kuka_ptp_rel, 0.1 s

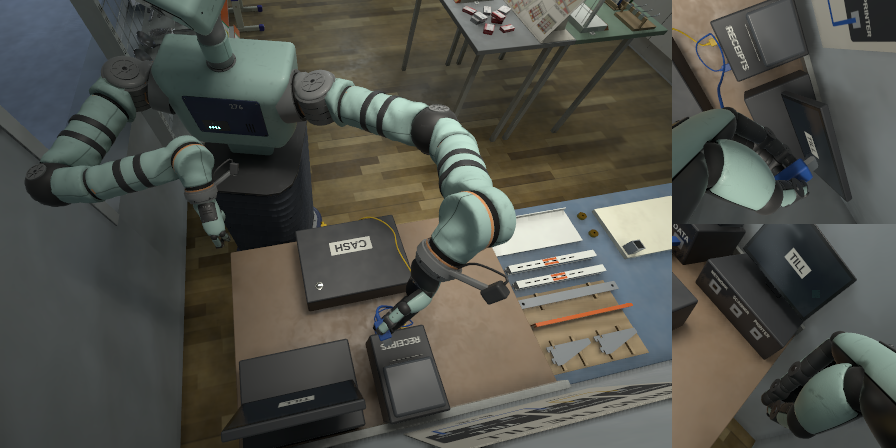R joints 89 32 -64 123 93 -118 123, 398 43 243, 0 0 -100, 94 34 0, 0, tips 10 35 102, 18 40 105, 3 42 106. L joints 92 82 -60 65 -91 96 -68, 614 390 440, 68 -69 -25, 15 -19 97, 7, tips 13 -30 104, 17 -50 104, 4 -49 105. Torso joints 243. Base. Camera 721 319 926, -49 -2 -87, -8 100 2

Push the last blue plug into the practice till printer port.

L: GRIP(0.0)
